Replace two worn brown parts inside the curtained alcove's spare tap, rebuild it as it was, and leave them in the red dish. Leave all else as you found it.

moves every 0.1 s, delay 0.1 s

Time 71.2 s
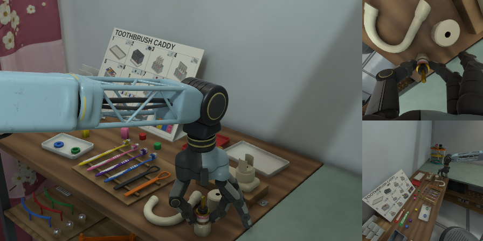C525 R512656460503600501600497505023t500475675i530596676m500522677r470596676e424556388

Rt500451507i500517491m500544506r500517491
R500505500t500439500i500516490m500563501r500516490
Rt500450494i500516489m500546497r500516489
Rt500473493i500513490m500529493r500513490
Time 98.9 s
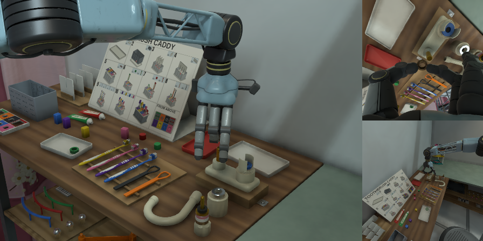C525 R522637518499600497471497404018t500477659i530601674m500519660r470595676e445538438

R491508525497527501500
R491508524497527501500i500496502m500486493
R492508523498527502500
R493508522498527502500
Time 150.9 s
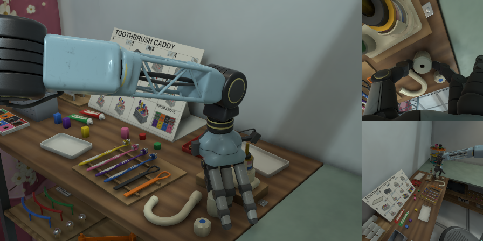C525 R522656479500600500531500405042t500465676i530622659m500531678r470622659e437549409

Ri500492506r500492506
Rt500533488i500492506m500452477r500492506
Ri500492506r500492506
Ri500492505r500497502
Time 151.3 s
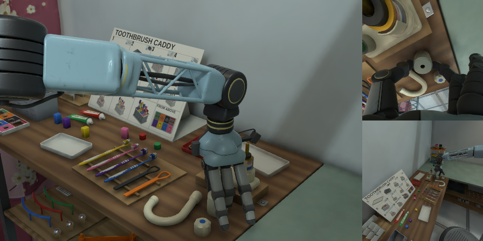C525 R522656479500600500531500405041t500467675i530612667m500531677r470609670e437549409

Ri500492505
R500498501t500532488i500492505
R500491501499499500500i500492505r500501499
R500482500499497500500
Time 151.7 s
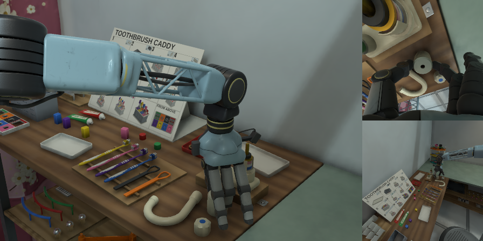C525 R522655479500600500531500405041t500467675i530603673m500531677r470605672e437548409

R501469501500490500500e497491498
R502460502500482501500
R504453504500474501500
R507450507500469500500
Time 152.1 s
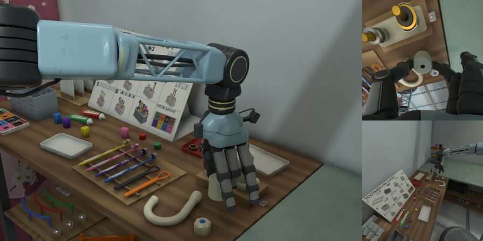C525 R523640480500600500552500415041t500467675i530599675m500531677r470603674e435543409

R510451510500466500500
R513455513500465501500
R517458518500464501500
R521462522500465500500
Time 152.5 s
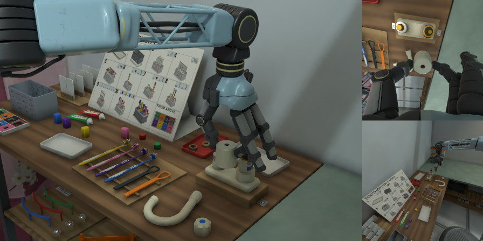C525 R528621485500600500587500450041t500467675i530599675m500531677r470603674e437539415

R528473527500466500500
R531487531499469500500
R524510524499477500500
R512527512500486499500
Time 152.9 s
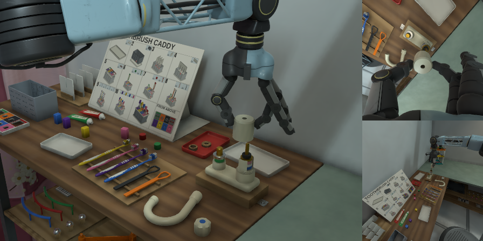C525 R539615496499600500600501491041t500467675i530599675m500531677r470603674e444543430

R503532501500494499500
R501526499
R499515501
hold
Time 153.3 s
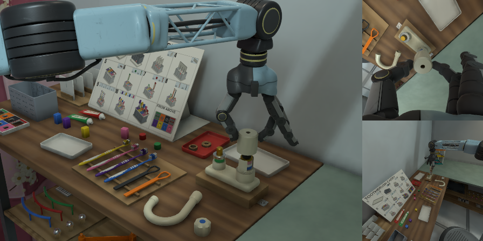C525 R540625496500600500600500496041t500467675i530599675m500531677r470602674e446548430

hold
hold
R500505500501500499500
R501510499501500498500
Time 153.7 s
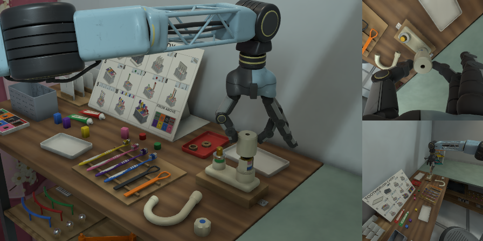C525 R540626496501600500600499496041t500467675i530599675m500531677r470602674e445548429

R500513498
R500512500
R500513501
R500513500
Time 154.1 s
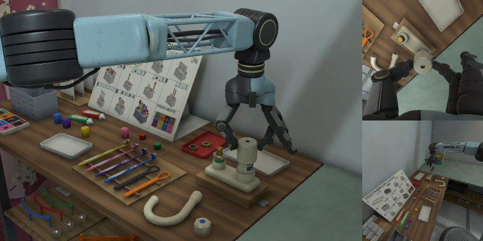C525 R540631496502600501600498496041t500467675i530599675m500531677r470602674e446551428

R500514500
R499513500
R500509500
R500503500
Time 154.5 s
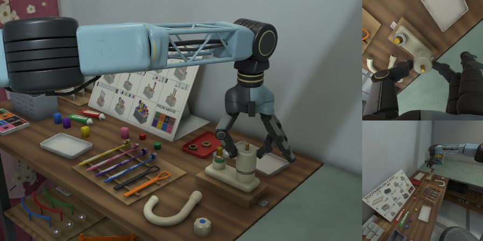C525 R540636496502600501600498496041t500467675i530599675m500531677r470602674e446553427

hold
hold
R500501500500512500500
R500502500500526500500
R500502500501537500500e500492503
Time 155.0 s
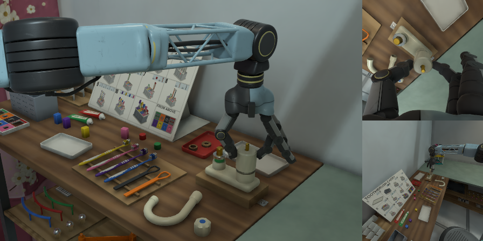C525 R540636496502600501599499486041t500467675i530599675m500531677r470602674e446552428

R500502500501541500500
R501501500501544500500
R500502500501545500500
R500502500501545500500
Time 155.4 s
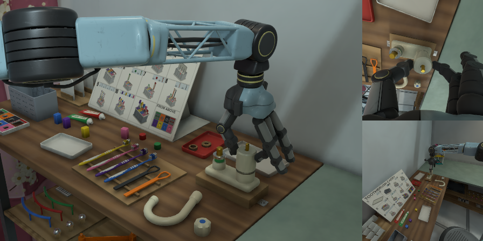C525 R540636496502600501575499433041t500467675i530599675m500531677r470602674e446549429

R501501500501545500500
R501501500501545500500
R501502500501544500500
R501502500501544500500
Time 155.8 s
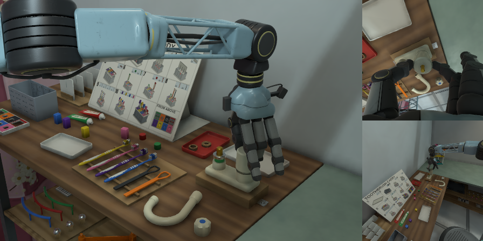C525 R540636496502600501521500402041t500467675i530599675m500531677r470602674e445545431

R501501500501545500500
R501501499501545500500
R501501499501545500500
R500501499502544500500
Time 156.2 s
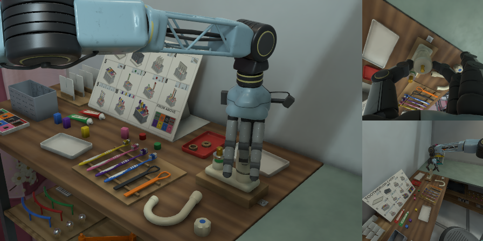C525 R540636496502600500459501409041t500467675i530599675m500531677r470602674e445542433

R501501499502544500500
R500501499502545500500
R500501500501545500500
R500501500501545500500
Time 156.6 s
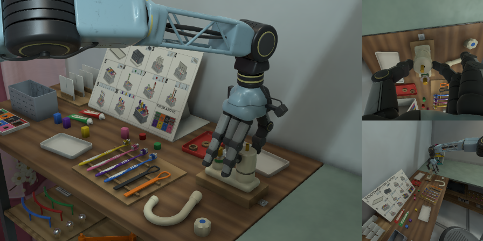C525 R540636496501600500413501450041t500466675i530599675m500531677r470602674e445538435

R500501499501545500500
R500501499501546499500
R500501499501546499500
R500501499501546499500
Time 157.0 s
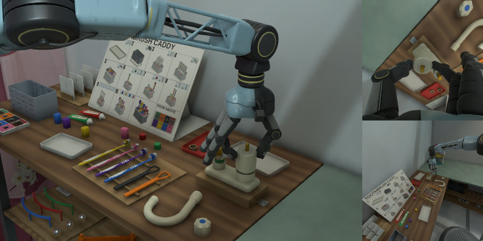C525 R540636496501600500401501512041t500467675i530599675m500531677r470602674e444534438

R500501499501546500500
R500501499501546500500
R500501499501546500500
R500501499500546500500
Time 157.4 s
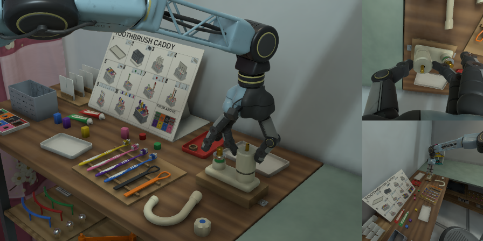C525 R540636496501600501429500570041t500467675i530599675m500531677r470602674e443531442

R500501500500545500500
R500501500500541500500
R499501499500533500500
R500501499500519500500
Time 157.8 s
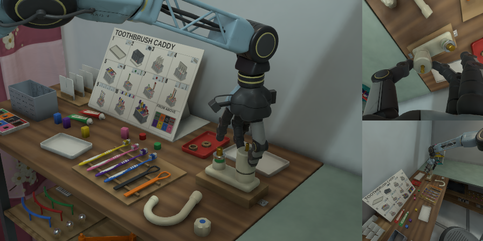C525 R540636496501600501482499598041t500467675i530599675m500531677r470602674e443527446

R500501500500507499500
hold
hold
Rt500525492m500462485r500504497
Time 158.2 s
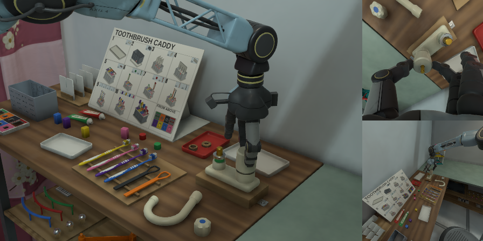C525 R540636496502600501494499600041t500467675i530599675m500531677r470602674e442526446

R500501499500498501500t500509498m500486497r500502499
R500501499500497500500t500499500m500500501r500501500
R500502500500497500500
R499501500499497500500t500499500m500500499
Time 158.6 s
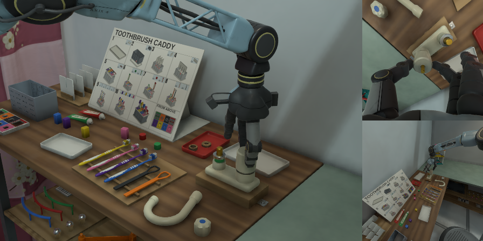C525 R540636496502600501492499600045t500465675i530599675m500533678r470602674e443526446

R500501500499495500500t500499500m500500499r500499500
R500501500500484500500t500497500i500505497m500502499r500504498
R500500500500472500500t500494500i500511493m500505500r500511493
R500500500499463500500t500494500i500517489m500506500r500515490
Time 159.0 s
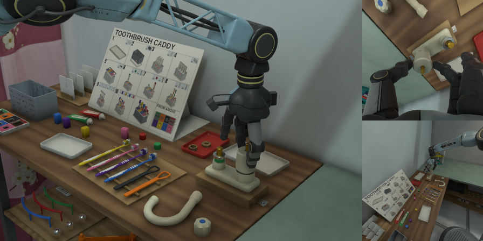C525 R540637496501600501471499596050t500462675i530604672m500536677r470607671e443528444

R500500500499458500500t500496500i500515490m500504500r500510493
R500500500499455500500i500513490m500501501r500507494e502513487
R500500500499455500500t500500501i500508493r500506495
R500500500499455500500i500505496r500509492
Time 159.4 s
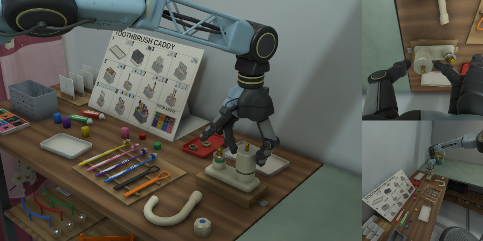C525 R540637496501600500420501560057t500459675i530619662m500539678r470616665e444533440

R500499501500455499500
R500500500500456500500i500505496
R500501500499456500500
R500500500499455500500r500505496
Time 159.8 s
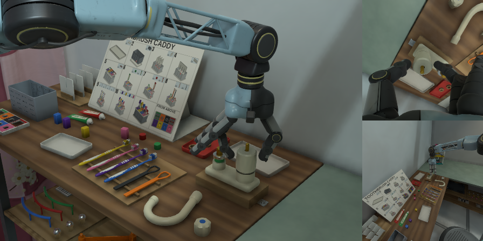C525 R541637496501600501400501501057t500459676i530624658m500539678r470621660e444537437

R499500500499455499500
R500500499499455499500i500502498r500502498
R500500501499456500500
R500500501499456500500
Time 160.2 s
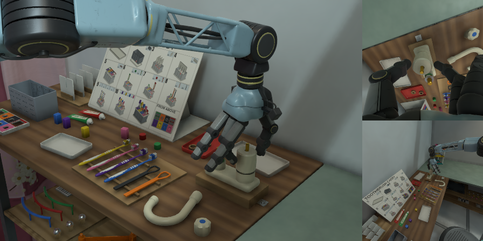C525 R540637496502600500420502440057t500459676i530623659m500539678r470624657e445540434

R500500500499455500500
R500500500499455500500i500503497
R500500500499456500500
R499500500500457500500
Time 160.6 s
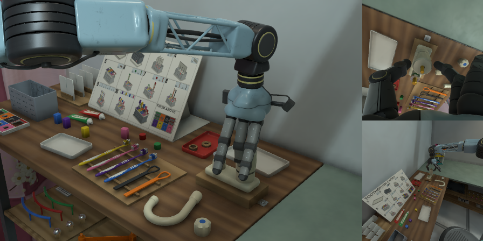C525 R540637496502600500472501404057t500459676i530623659m500539678r470624657e445544432

R500500499500457500500
R500500500499457500500
R500500501499457500500
R499500501499457500500
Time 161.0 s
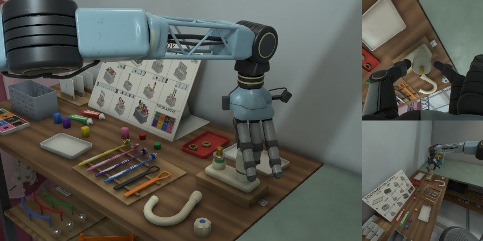C525 R540637496501600500533500405057t500459676i530622659m500539678r470624657e446547430

R500500499499457500500
R500500500499457499500
R500500500500458500500
R500500500499458500500
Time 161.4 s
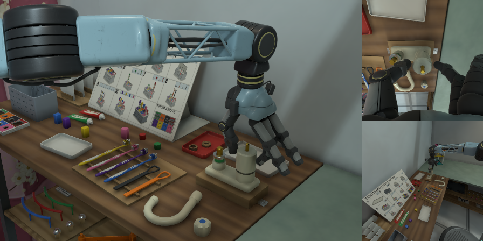C525 R540637496502600501581499442057t500459676i530622659m500539678r470624657e446550429

R500500500499457500500
R499500501499457500500e501515495
R500499500499458500500e502528492
R500501499499461500500
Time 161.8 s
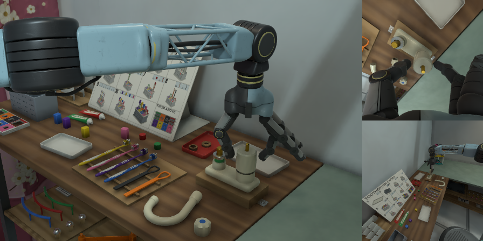C525 R540636496502600501600498499057t500459676i530622659m500539678r470624657e446557427

R500501500499466500500
R499499500500479500500
R500500500
hold
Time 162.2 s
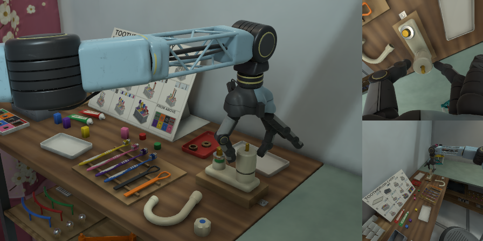C525 R540637496502600501595498532057t500459676i530622659m500539678r470624657e446559426

hold
R500499501500501500500t500502500i500502498m500498500
R500500500500502500500t500506500m500494500
R500500500500503500500e500504499
